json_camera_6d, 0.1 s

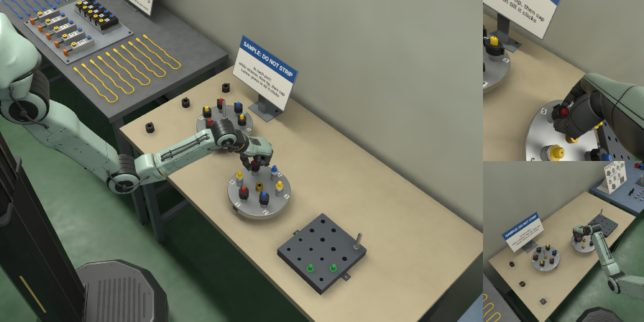R 49 12 1771, 0 65 76, 91 -32 28, 15, tips 20 33 149, 20 80 150, 8 54 75, -13 52 67. Base. Camera 2328, 0 -66 -75
{"arm": {"position": [0.049, 0.012, 1.771], "rotation": [-0.422, -0.689, 0.590, 0.907, -0.318, 0.276], "gripper": 0.015, "thumb": [0.020, 0.033, 0.149], "index": [0.020, 0.080, 0.150], "middle": [0.008, 0.054, 0.075], "ring": [-0.013, 0.052, 0.067]}, "base": [0.000, 0.000, 0.000]}

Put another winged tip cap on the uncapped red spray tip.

{"arm": {"position": [0.049, 0.012, 1.771], "rotation": [-0.204, -0.736, 0.646, 0.979, -0.158, 0.129], "gripper": 0.000, "thumb": [0.020, 0.039, 0.147], "index": [0.021, 0.073, 0.148], "middle": [0.008, 0.054, 0.076], "ring": [-0.013, 0.051, 0.067]}, "base": [0.000, 0.000, 0.000]}
